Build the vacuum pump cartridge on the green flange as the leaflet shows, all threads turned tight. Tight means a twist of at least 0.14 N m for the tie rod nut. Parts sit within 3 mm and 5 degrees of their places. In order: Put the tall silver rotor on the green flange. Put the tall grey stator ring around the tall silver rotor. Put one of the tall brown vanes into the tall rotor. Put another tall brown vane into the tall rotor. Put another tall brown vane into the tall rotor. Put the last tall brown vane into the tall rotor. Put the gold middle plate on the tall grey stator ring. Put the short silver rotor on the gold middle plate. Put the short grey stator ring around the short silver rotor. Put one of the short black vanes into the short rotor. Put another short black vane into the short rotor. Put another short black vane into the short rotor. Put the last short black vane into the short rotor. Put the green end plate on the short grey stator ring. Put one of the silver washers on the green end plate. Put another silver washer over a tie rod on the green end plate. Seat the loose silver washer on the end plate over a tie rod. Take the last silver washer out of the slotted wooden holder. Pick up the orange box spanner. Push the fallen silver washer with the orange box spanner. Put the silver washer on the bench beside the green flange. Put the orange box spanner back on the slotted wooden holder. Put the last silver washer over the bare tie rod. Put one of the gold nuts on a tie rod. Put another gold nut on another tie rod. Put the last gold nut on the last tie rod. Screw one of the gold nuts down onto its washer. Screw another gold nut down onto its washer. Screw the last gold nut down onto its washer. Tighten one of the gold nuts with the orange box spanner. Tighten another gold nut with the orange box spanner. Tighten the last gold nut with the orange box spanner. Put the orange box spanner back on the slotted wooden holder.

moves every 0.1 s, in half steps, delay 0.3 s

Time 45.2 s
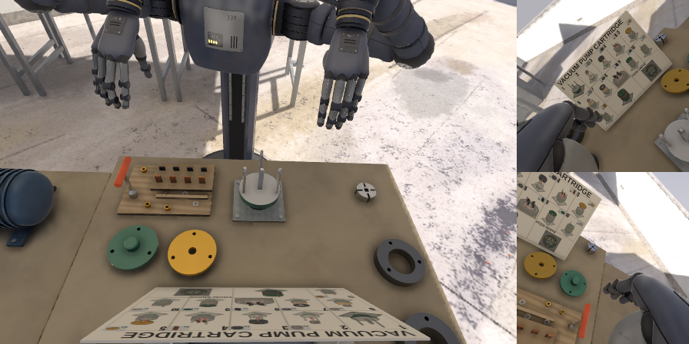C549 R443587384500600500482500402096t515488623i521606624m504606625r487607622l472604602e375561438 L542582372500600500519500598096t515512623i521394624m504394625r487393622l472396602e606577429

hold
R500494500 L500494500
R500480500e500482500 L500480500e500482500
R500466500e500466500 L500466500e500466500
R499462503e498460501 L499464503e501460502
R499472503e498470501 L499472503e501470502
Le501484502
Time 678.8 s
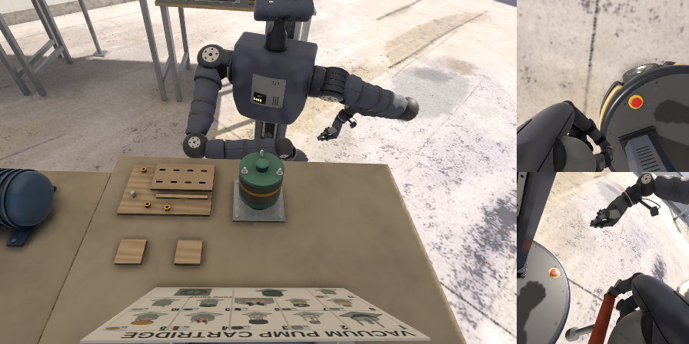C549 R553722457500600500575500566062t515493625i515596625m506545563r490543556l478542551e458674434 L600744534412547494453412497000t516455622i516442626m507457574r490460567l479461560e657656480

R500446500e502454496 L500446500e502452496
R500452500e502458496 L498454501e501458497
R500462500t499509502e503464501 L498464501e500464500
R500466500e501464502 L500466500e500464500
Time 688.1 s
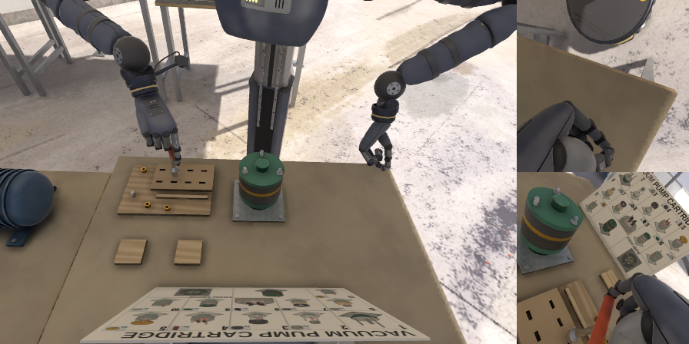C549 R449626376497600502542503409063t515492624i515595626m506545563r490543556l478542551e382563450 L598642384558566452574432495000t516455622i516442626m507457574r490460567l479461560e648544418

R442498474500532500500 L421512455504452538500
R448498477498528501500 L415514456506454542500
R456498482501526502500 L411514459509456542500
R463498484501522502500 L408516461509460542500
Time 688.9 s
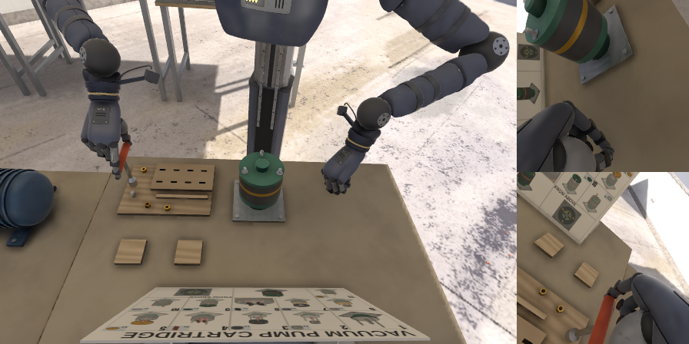C549 R428626366498600504501504400063t515492624i515595626m506545563r490543556l478542551e381562453 L559650367525597496585480548000t516455622i516442626m507457574r490460567l479461560e638575414

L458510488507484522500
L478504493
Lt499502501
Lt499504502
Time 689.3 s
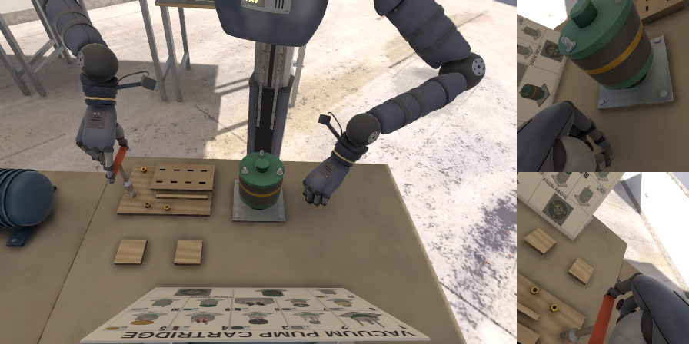C549 R427627366498600503500503400063t515492624i515595626m506545563r490543556l478542551e381563453 L548652364508600504580491559000t516455622i516442626m507457574r490460567l479461560e632584413

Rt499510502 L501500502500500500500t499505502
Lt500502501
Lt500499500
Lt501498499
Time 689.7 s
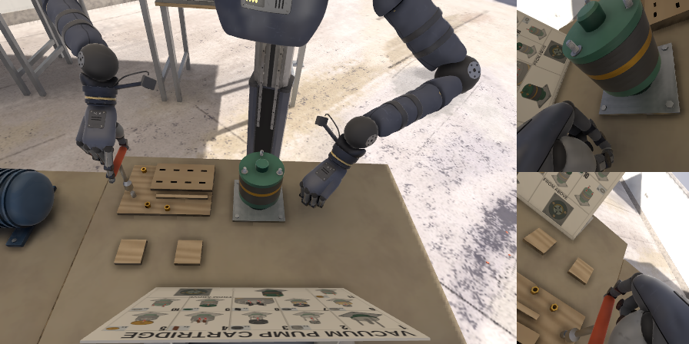C549 R427627366498600503500503400063t515492624i515595626m506545563r490543556l478542551e381563453 L547652363507600505580492559000t515459624i516443626m507457574r490460567l479461560e632585413

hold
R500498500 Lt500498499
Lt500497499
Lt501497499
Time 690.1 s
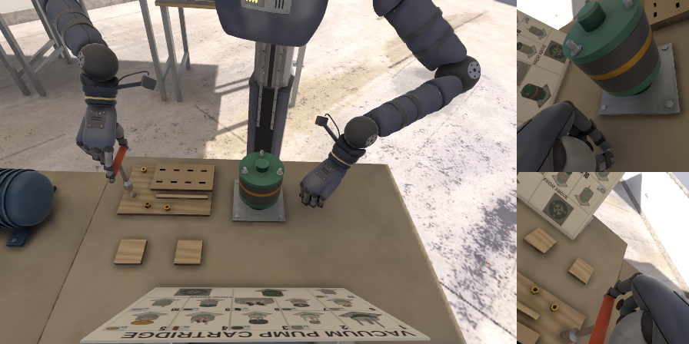C549 R427627366498600503500503400063t514492624i515595626m506545563r490543556l478542551e381563453 L547652363507600505580492559000t515458623i516444626m507457574r490460567l479461560e632585413

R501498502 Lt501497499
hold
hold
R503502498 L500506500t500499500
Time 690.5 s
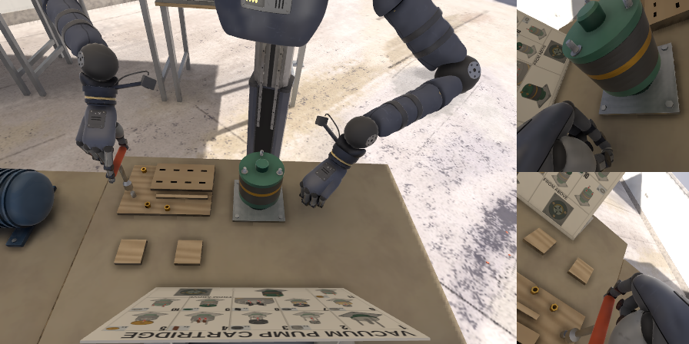C549 R427627366498600503500503400063t514492624i515595626m506545563r490543556l478542551e381563453 L547652363507600505580492559000t515456623i516443626m507457574r490460567l479461560e632585413

R507504496 L500512500t501500500
R507508496 L500518500t500501501
R505510497 L500520500t500502501
R504508499 L500518500
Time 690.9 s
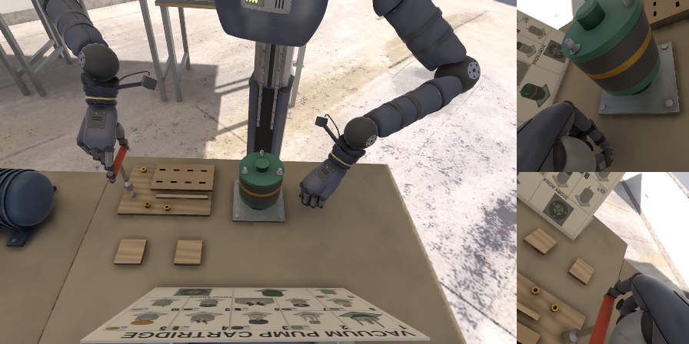C549 R428628366498600503500503400063t514492624i515595626m506545563r490543556l478542551e381563453 L547654363507600505580492559000t516456623i516443626m507457574r490460567l479461560e631585413

R501506502 L500514500t500500499
R500506500 L500512500
R500504500 L500508500
R500504500 L500506500
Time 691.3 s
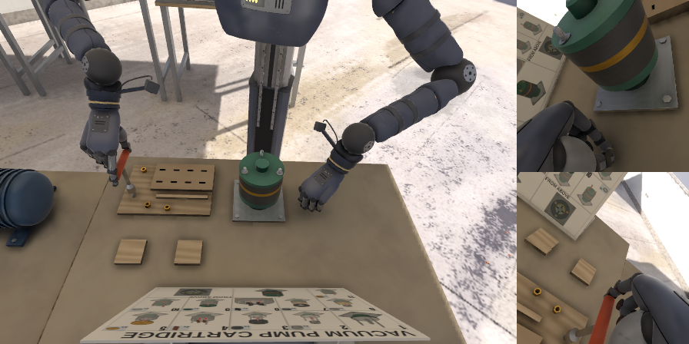C549 R429630365498600503500503400063t514492624i515595626m506545563r490543556l478542551e382565452 L547658363507600505580492559000t515458624i516444626m507457574r490460567l479461560e630587414

R500504500
R500504500t501510502 L501502502
hold
L500500500
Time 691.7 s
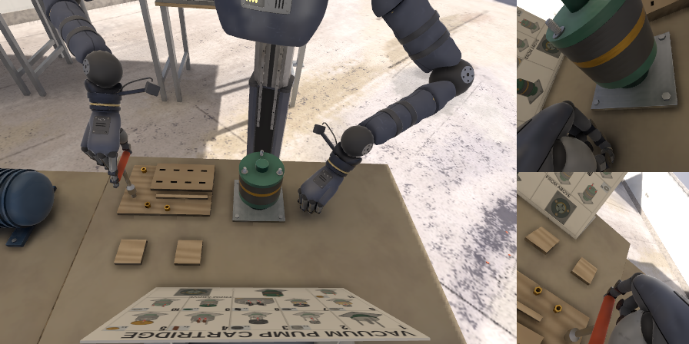C549 R429631365498600503500503400063t514492624i515595626m506545563r490543556l478542551e382565452 L547659363507600505580492559000t516457623i516444626m507457574r490460567l479461560e630588414

hold
hold
Lt499509502i499496500
R500500500 Lt499517502i498487500
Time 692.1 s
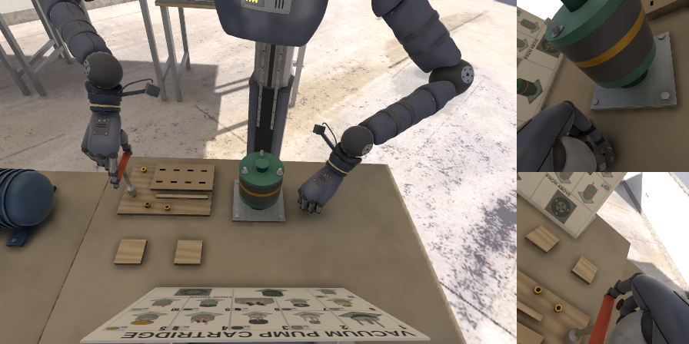C549 R428631365498600503500503400062t515492624i515595626m506545563r490543556l478542551e382565452 L547659363507600505580492559000t516457623i516444626m507457574r490460567l479461560e630588414

hold
Lt500509500i499490500
L500502500i500494500
Li500496500
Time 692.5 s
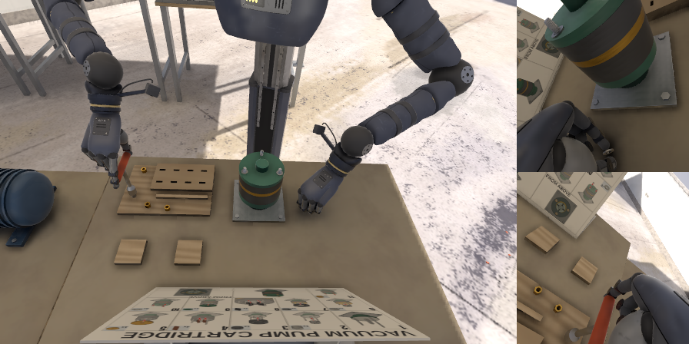C549 R428631365498600503500503400062t515492624i515595626m506545563r490543556l478542551e382565452 L547659363507600505580492559012t515472625i515434625m507457574r490460567l479461560e630588414

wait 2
R498500501
hold
R500502500 L500500500
L500498500i499498501
L500496500
R500500500 L500494500498500504500
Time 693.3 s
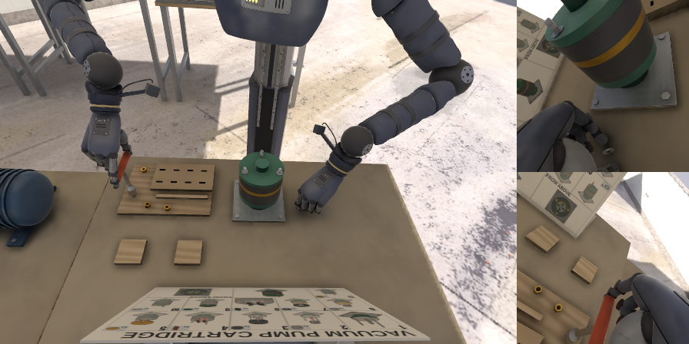C549 R428632365498600503500503400062t515492624i515595626m506545563r490543556l478542551e382565452 L547659363506600505580492559015t515474624i515431625m507457574r490460567l479461560e630588414

R501502502 L501490502496500508500i500502500
L502486503496500508500
L501486502495500506500i500503500
R500500500 L502490499496500505500
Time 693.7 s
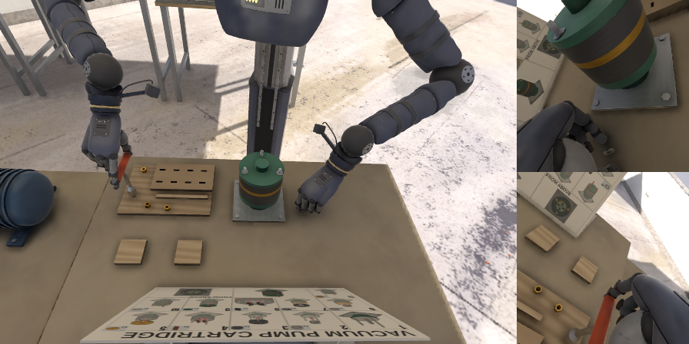C549 R428632365498600503500503400062t515492624i515595626m506545563r490543556l478542551e382566452 L547658363504600503580495560016t515474624i514430626m507457574r490460567l479461560e631586415

Rt499510502 L500492500498500504500i500501500
hold
L501498502498500501500
hold
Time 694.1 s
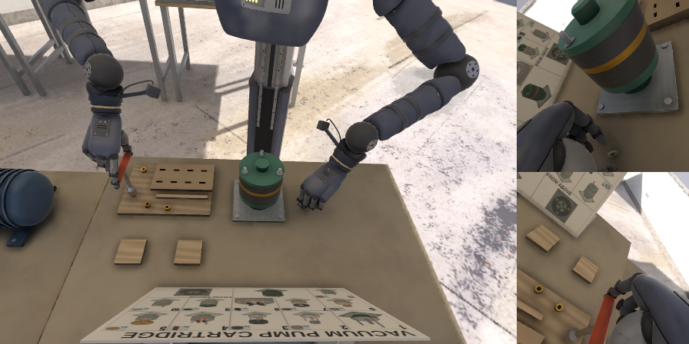C549 R428632365498600503500503400062t515493624i515595626m506545563r490543556l478542551e382566452 L547656363500600500580500560015t515474624i515432626m507457574r490460567l479461560e633584416

hold
hold
R500500500 L502504499
R500502500 L503508501
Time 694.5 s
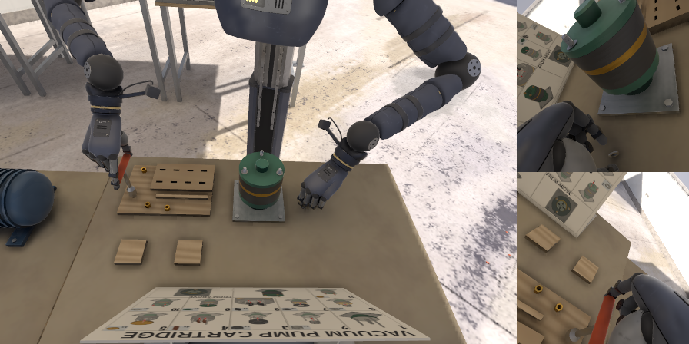C549 R428632365498600503500503400062t514492624i515595626m506545563r490543556l478542551e382566452 L547655364499600499580501560015t515474624i515432626m507457574r490460567l479461560e633584416

R500504500 L505510504
R500506500 L506510505
R501506502 L506508505
R501506502 L508506504
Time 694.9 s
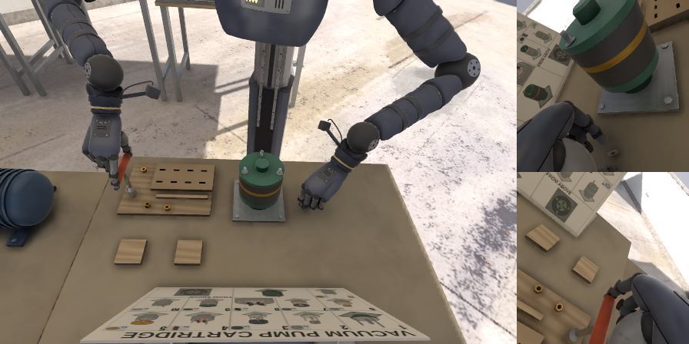C549 R428633365498600503500503400062t514492624i515595626m506545563r490543556l478542551e382566452 L548657364499600500580501560015t515474624i515432626m507457574r490460567l479461560e633584417

R500504500 L508502504
R500504500 L506500505
R500502500 L505500504
R500502500 L504500502
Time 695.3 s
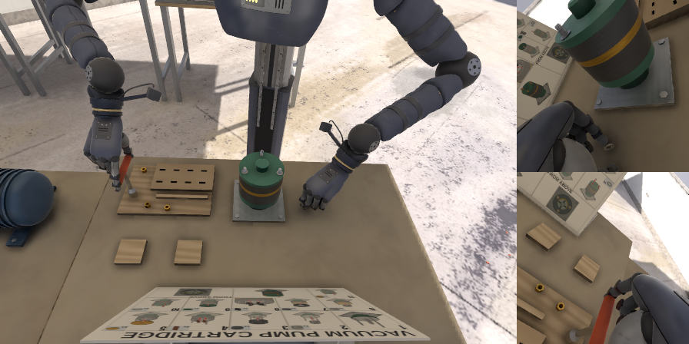C549 R428635365498600503500503400062t514492624i515595626m506545563r490543556l478542551e383567452 L549658365499600500580501560015t515474624i515432626m507457574r490460567l479461560e634584417

L504498502
hold
L501496502
L500492500
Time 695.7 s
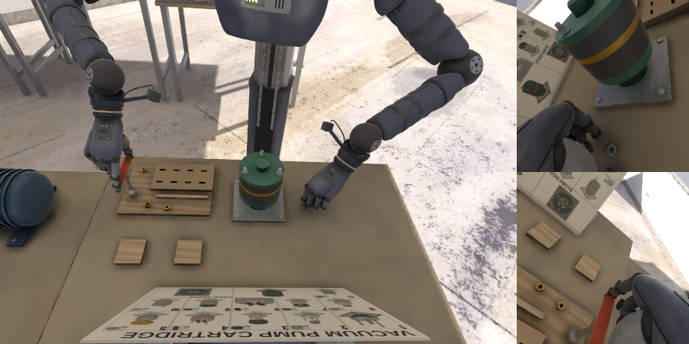C549 R428635365498600503500503400062t514492624i515595626m506545563r490543556l478542551e383567452 L550658365499600499580501560015t515474624i515432626m507457574r490460567l479461560e635583418

L495490496
L491488494
Rt501510502 L491492494
L492496496
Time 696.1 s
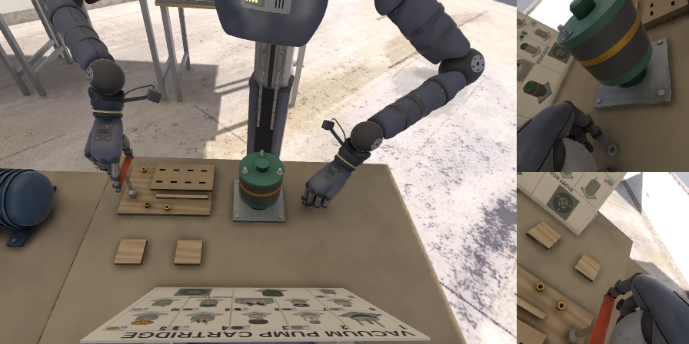C549 R428635365498600503500503400062t514492624i515595626m506545563r490543556l478542551e383567452 L550656365499600500580501560015t515474624i515432626m507457574r490460567l479461560e635582418

hold
hold
hold
Lt500501500i500498500
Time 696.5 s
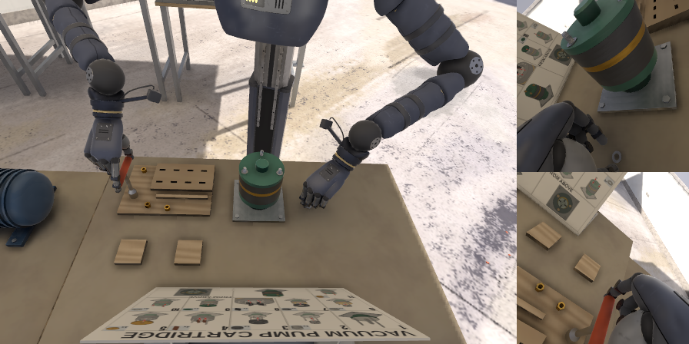C549 R428635365498600503500503400062t515493624i515595626m506545563r490543556l478542551e383567452 L548655364499600500580501560015t515474624i515432626m507457574r490460567l479461560e634583417

Lt500509502i500489502
Lt500522502i500476501
Lt500532499i500469498
Lt501528497i501475496
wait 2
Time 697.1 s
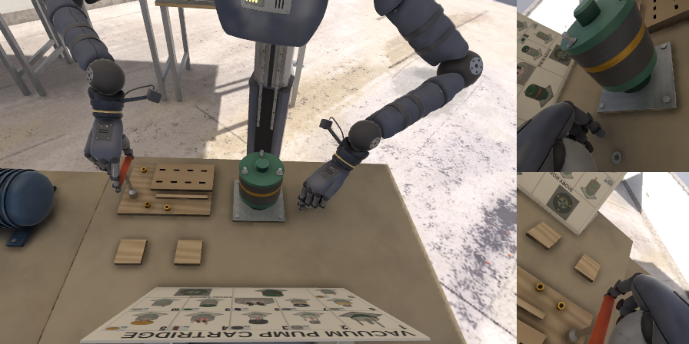C549 R428635365498600503500503400062t515493624i515595626m506545563r490543556l478542551e383567452 L548655364499600500580501560055t515500626i515403626m507457574r490460567l479461560e634583417

Lt500502499
hold
hold
R500500500t500508502i500493501 L500500500500504500500t499491501i499509501
Rt500503501i500498501 L500500500500508500500t500485501i500517499
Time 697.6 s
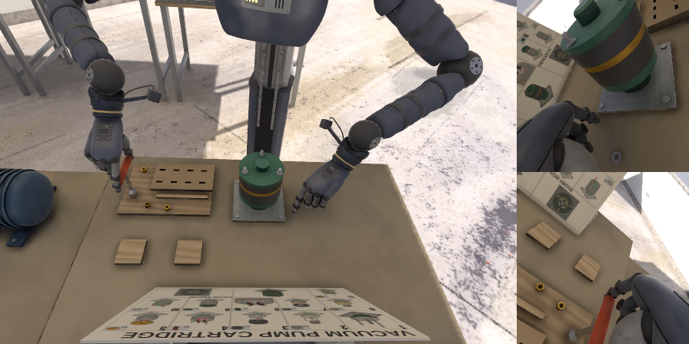C549 R428635365498600503500503400062t515493624i515595626m506545563r490543556l478542551e383567452 L548655364499600500580501560071t516511623i516395624m507457574r490460567l479461560e634583417

Rt500499500i500501500 L502500499500508500500t500484497i500516496
Rt500498499i500501500 L500500500500508500500t500486490i500514486
Rt500498499i500502500 L500500500500508500500t501487484i501512485
Rt500497499i500503500 L500498500500510500500t501490487i501510489
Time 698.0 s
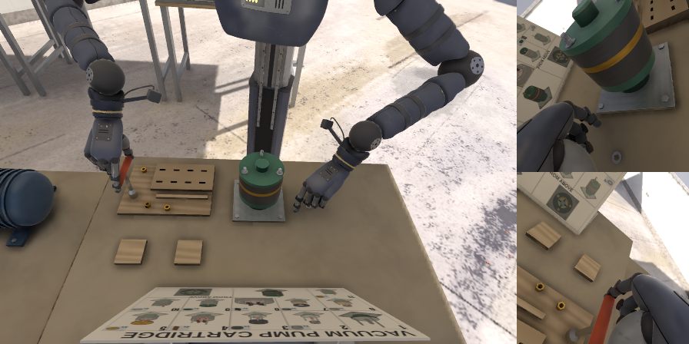C549 R428635365498600503500503400064t515491624i515597626m506545563r490543556l478542551e383567452 L548655364499600499582501557053t515500624i515409624m507457574r490460567l479461560e635582416

R500498500i500507498m500499505r500499502l501498502 L501500502500510500500t501488492i501510496
R500496500m500500506r500498506l500499503 L500500500500508500500t501490497i501509499
R500490500m500500506r500499504l501498506 L500500500500508500500t501495499i501505500
R500486500t500501500m500500506 L500500500500508500500t500499500i500503500
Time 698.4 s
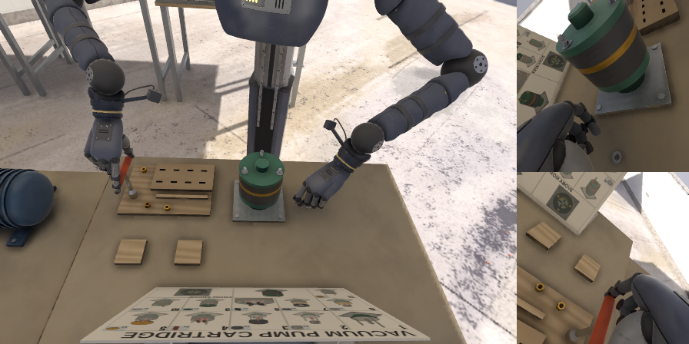C549 R428635365498600503500503400071t515487623i515602625m506544564r490543557l478541552e383567452 L548655364499600499587501550026t517482608i516426608m507457574r490460567l479461560e635581414

R498482501m500499505r500500502l500500503 L500500500500508500500i500501500
R501480502l500500502 L500500500500510500500t500499500
R501476502m500500502r500500502l500500502 L501500502500510500500t500500499i501502499r500500499
R500476500r500500502 L500498500500508500500t500497498i501504498m500500497r500500497l500500498
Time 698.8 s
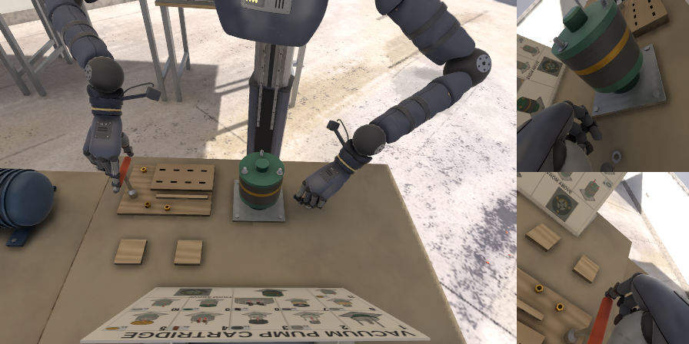C549 R428633365498600503500503400070t515488623i515601625m506544571r490541561l479539557e382566452 L548655364499600499589501545018t517477607i517432608m507457574r490460567l479461560e635580412

R500480500 L500500500500508500500t500499499i500501499m499500500r500500499l501500500
R500484500r500500502 L500502500500510500500t500496499i500502499m500500499r500500499l500500499
R500490500 L500502500500510500500t500499501i499498501m500500502r500500501l500500501
Rr500499501 L500504500500508500500r500500501
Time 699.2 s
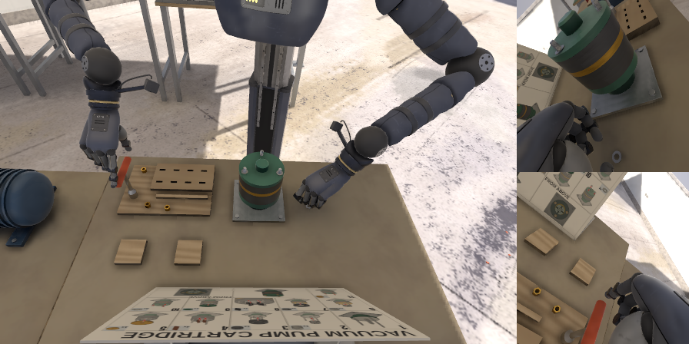C549 R428628365498600503500503400069t515488623i515601625m506544574r490541564l478539559e382564452 L548655364499600499592501539014t517475606i518435607m507457573r490460565l479461559e635579411

R500500500r500499501 L500504500501508502500m500500501
L500504500501508502500
L500504500500508500500
L500506500500510500500
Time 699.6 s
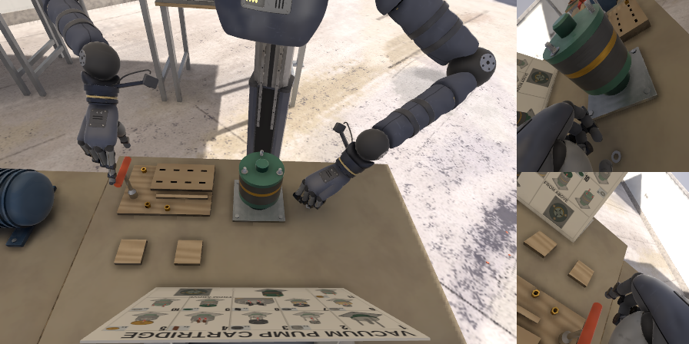C549 R428626365498600503500503400069t515488623i515601625m506544574r490541565l478539559e381564452 L548656364499600499595501533014t517473606i517433607m506457574r490460566l479461559e634578409

L500506500500510500500
L500504500500508500500
L500504500500508500500
L500504500500508500500
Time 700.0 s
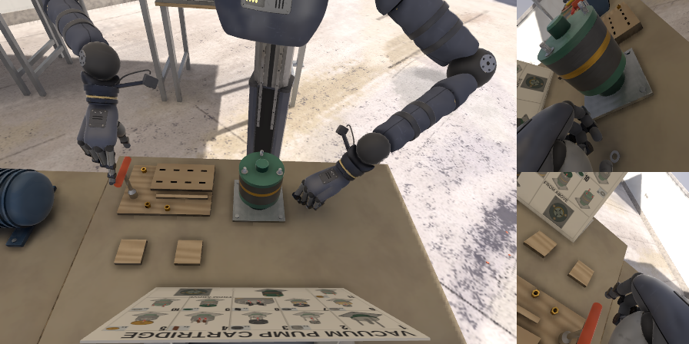C549 R428626365498600503500503400069t515488623i515601625m506544574r490540566l478539559e381564452 L548657364499600500597501526014t517474607i517433607m506457574r490460566l479461560e634578408

hold
hold
hold
hold
